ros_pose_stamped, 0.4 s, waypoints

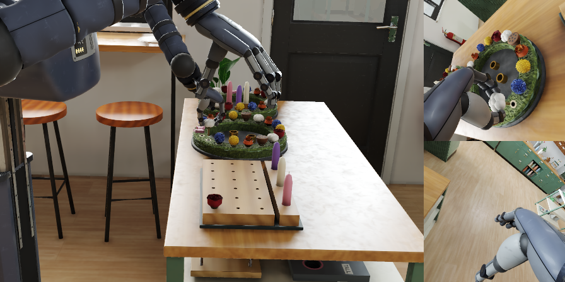R 500 -268 411, 0 0 -100, 100 0 0, 96, tips 15 -12 123, 21 106 124, 4 106 125, -13 107 122, -28 104 102. L 325 495 108, -12 17 -98, -82 -57 0, 31, tips 15 -23 124, 24 -69 125, 6 -70 125, -10 -43 56, -22 -42 51. Base. Camera 603 -1109 640, -15 93 -34, 98 18 3
right_pose: {position: {x: 0.5001, y: -0.2682, z: 0.4105}, orientation: {x: -0.707, y: -0.707, z: 0.000, w: 0.000}}
right_gripper: {position: 0.0960}
right_thumb: {thumb_x: 0.0150, thumb_y: -0.0121, thumb_z: 0.1231}
right_index: {index_x: 0.0211, index_y: 0.1057, index_z: 0.1242}
right_middle: {middle_x: 0.0040, middle_y: 0.1063, middle_z: 0.1253}
right_ring: {ring_x: -0.0125, ring_y: 0.1067, ring_z: 0.1216}
right_little: {little_x: -0.0281, little_y: 0.1044, little_z: 0.1022}
left_pose: {position: {x: 0.3251, y: 0.4952, z: 0.1076}, orientation: {x: -0.881, y: 0.461, z: 0.092, w: 0.046}}
left_gripper: {position: 0.0313}
left_thumb: {thumb_x: 0.0150, thumb_y: -0.0229, thumb_z: 0.1243}
left_index: {index_x: 0.0238, index_y: -0.0688, index_z: 0.1254}
left_middle: {middle_x: 0.0061, middle_y: -0.0696, middle_z: 0.1250}
left_ring: {ring_x: -0.0101, ring_y: -0.0433, ring_z: 0.0556}
left_little: {little_x: -0.0219, little_y: -0.0415, little_z: 0.0506}
base: {forward: 0.0000, left: 0.0000, turn_left: 0.000}

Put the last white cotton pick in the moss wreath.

right_pose: {position: {x: 0.5003, y: -0.2678, z: 0.4105}, orientation: {x: -0.707, y: -0.707, z: 0.000, w: 0.000}}
right_thumb: {thumb_x: 0.0149, thumb_y: -0.0120, thumb_z: 0.1231}
left_pose: {position: {x: 0.3254, y: 0.4953, z: 0.0781}, orientation: {x: -0.881, y: 0.462, z: 0.093, w: 0.047}}
left_gripper: {position: 0.0163}
left_thumb: {thumb_x: 0.0159, thumb_y: -0.0313, thumb_z: 0.1227}
left_index: {index_x: 0.0229, index_y: -0.0631, index_z: 0.1240}
left_middle: {middle_x: 0.0061, middle_y: -0.0666, middle_z: 0.1242}
left_ring: {ring_x: -0.0103, ring_y: -0.0436, ring_z: 0.0554}
left_little: {little_x: -0.0213, little_y: -0.0411, little_z: 0.0510}
base: {forward: -0.0001, left: 0.0000, turn_left: 0.000}
